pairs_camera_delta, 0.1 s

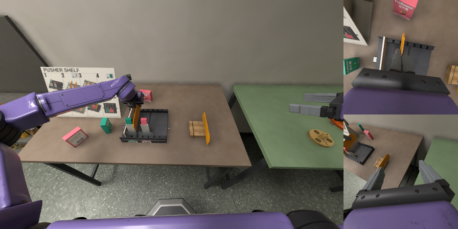R 459 -42 434, -44 -17 88, 85 -40 35, 94. L -180 -57 666, 2 21 98, 100 2 -2, 6. Base. Head -2 50. Camera 623, 0 -64 -77

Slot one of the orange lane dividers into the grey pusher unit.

R: position x=+1 y=+0 z=+0 | L: position x=-2 y=+9 z=+8 rotation rx=+0.0 ry=+0.1 rz=+0.0 grip=-6 | base forward=+0 left=+0 turn_left=+0.0
